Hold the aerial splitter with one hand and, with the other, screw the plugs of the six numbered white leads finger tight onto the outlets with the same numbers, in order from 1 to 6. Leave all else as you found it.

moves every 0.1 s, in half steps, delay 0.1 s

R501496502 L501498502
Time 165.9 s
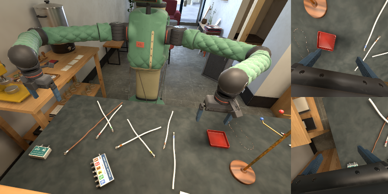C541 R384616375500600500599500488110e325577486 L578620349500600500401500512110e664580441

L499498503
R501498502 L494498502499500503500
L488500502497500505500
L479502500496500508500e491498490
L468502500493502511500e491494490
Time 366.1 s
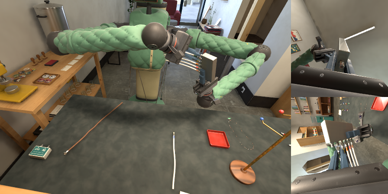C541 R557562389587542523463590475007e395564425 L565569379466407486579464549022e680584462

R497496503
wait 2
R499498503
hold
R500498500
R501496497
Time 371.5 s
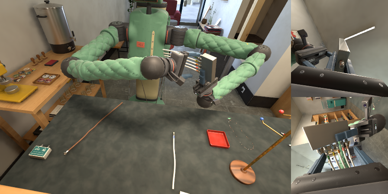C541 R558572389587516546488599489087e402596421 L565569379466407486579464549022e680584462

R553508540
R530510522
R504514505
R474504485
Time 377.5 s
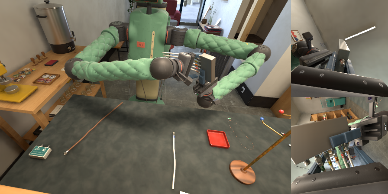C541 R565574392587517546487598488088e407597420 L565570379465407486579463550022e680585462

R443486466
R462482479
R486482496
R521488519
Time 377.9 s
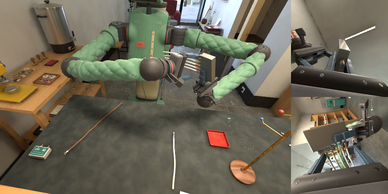C541 R556572386587517546487598488087e402596422 L565569379466407486579463550022e680585462

R544500532
R554506539e540502487 L499496503
R552508538 L499496503
R531510524
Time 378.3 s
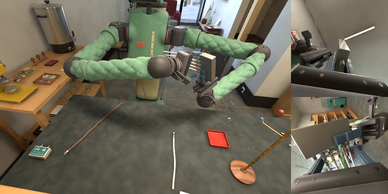C541 R565573392587517546487599488087e406596420 L565569379466407486579464549022e680585462

R504512507
R475504487
R454492473
R440486464 L499492503
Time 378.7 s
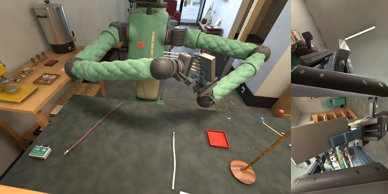C541 R565575392587517546487598488088e407596420 L565570379466407486579463549022e680585462

R442486464 L499492504
R462484480
R489482497
R520488517
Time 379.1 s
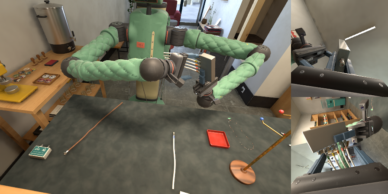C541 R556572386587517546487598488088e402596421 L565570379465407485579463550022e680585462

R544500532 L499496503
R553508540
R553508540
R531510524
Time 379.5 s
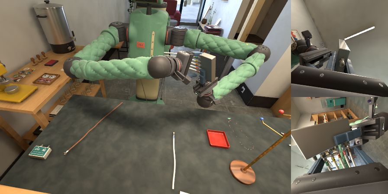C541 R565573392587517546487599488087e406595420 L566569379466407486579464549022e680585462

R504512507
R472504486
R454492473
R443488466 L497492503
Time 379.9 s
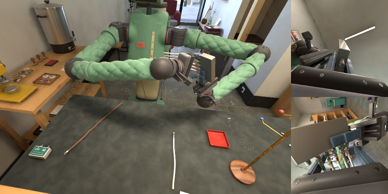C541 R565575392587517546487598488088e407597420 L565570379465407485578462550022e680585462

R443486466 L499492504
R462484479
R489482497
R521488519
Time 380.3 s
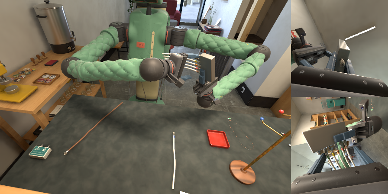C541 R556572386587517546487598488087e402596421 L565569379466407486579463550022e680585462

R544498532 L499496503
R555506541
R550508539
R529512524
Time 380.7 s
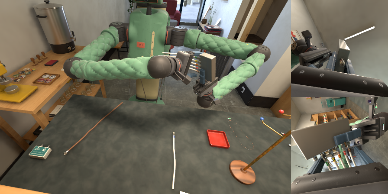C541 R565573392587517546487599488087e406596420 L566569379466407486579464549022e680585462

R506512506
R475504487
R454494473e487504504
R440488464e479500507
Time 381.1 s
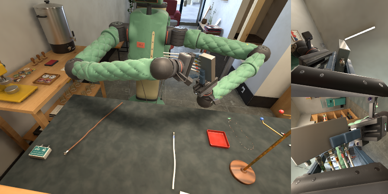C541 R565575392587517546487598488088e407597420 L565570379465407485579463549022e680585462

R443482466 L499492504
R464470480499506498500
R491460497499510498500
R502466506499508498500 L501494504
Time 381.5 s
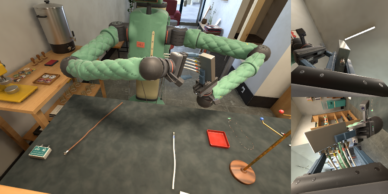C541 R556571386588517544487598488087e402595422 L565569379466407486579463549022e680585462

R502484506
L499496503
hold
hold
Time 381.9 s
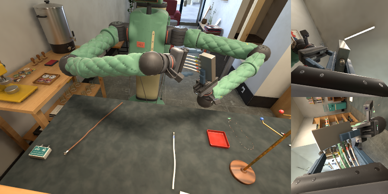C541 R557568387589516542488599488087e400593422 L566569379466407486579464549022e680585462

hold
R501488502495506506500
R503482501489512512500
R503478503486514515500 L497494503
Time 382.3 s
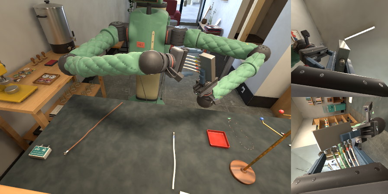C541 R557567386590519539485598487087e400592422 L565569379466407486579464549022e680585462

R503482503486514515500
R502484499486514515500
R502486499486512515500
R504488501486512515500
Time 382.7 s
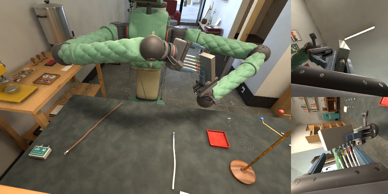C541 R558564386591532528473594480087e397577423 L565569380466407486579464549022e680585462

R505486503486512515500
R504492501481512521500
R503496501479510526500
R501496502485506519500
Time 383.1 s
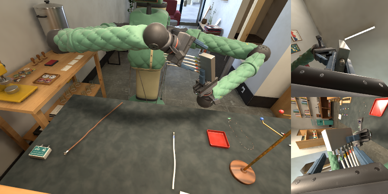C541 R559563385587546516459587472087e396562425 L565569379466407486579464549022e680585462

hold
R496500499498502501500
hold
hold
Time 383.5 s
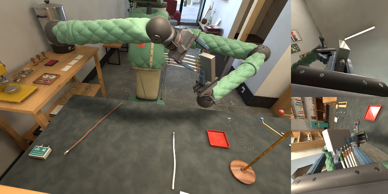C541 R559563385585552512454583469087e397553427 L565569379466407486579464549022e680585462

hold
hold
hold
R499498504491502505460
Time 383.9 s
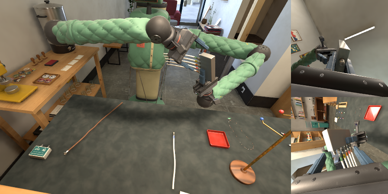C541 R559563385585552512454583469087e397552427 L565569380466407486579464549022e680585462

R498500507484504509460
R497498509481506512460
R495500510480506515460
R495500506479506521460
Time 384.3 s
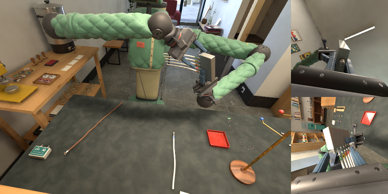C541 R559563386581558504448576462053e397546429 L565569379466407486579464549022e680585462

R497498503480504529474
R499498503481504533500
R496498501480504536500
R494498502480506536500
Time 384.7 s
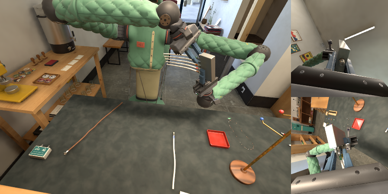C541 R559564386570571494435561455021e401529433 L565569379466407486579464549022e680585462

R494496502480506536500
R494496502480506536500e565424526
R496498501480504536500
R496498501480504536500
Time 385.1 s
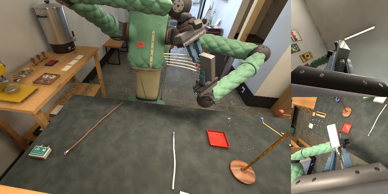C541 R558564386547585479419532451021e411511440 L565569379466407486579464549022e680585462

R496498501481506533500
R496496501488504521500
hold
hold
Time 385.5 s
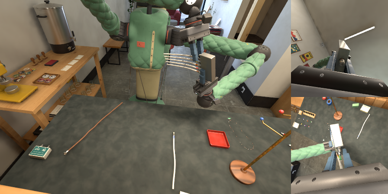C541 R558564386530590468414511450021e423499446 L566569380466407486579464549022e680585462

R494498502
hold
hold
R502496506
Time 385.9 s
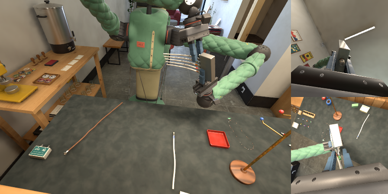C541 R558564386530590469414512450021e423499446 L565569379466407486579464549022e680585462

hold
R499496504
hold
hold
hold
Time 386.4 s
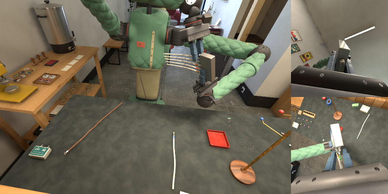C541 R558564386530590469414511450021e423499446 L565569379466407486579464549022e680585462

hold
R499498503500500500479
hold
hold
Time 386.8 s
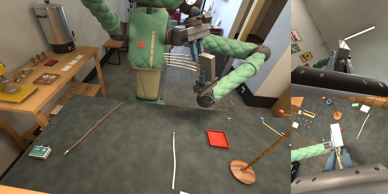C541 R558564386530590469414511450018e423499446 L565569379466407486579464549022e680585462

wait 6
R497496503
R496496501
hold
hold
hold
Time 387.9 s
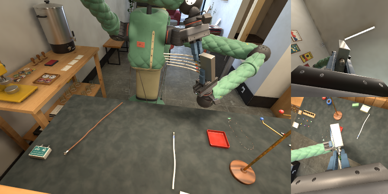C541 R558564386530590469414512450011e423499446 L565569379466407486579464549022e680585462

R499494498508496506500
R500490494516492512500
R503490489521490512500
R504490486518492511500
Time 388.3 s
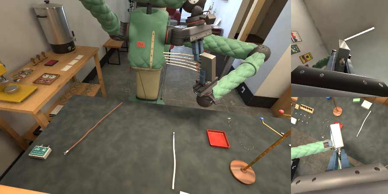C541 R559564385527594477415512448011e425501444 L565569379467407484579464550022e680585462

R501492491513496500500
R499492498507500487500
R497494503503502478500
R495496506503504476500
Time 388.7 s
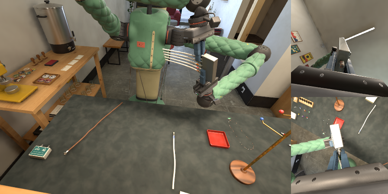C541 R559563384529595487417518447011e426506440 L566569379466407484579463549022e680585462

R499496504510504472500
R501496502518502469500e465562469
R501496502521500466500
R501496502520502464500
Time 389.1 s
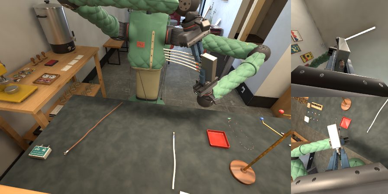C541 R559563384547588494422538451011e417514437 L565569379465407485579463549022e680585462

R501494504522502464500
R501494504522500464500
R501494504522500464500
R501494504522502464500
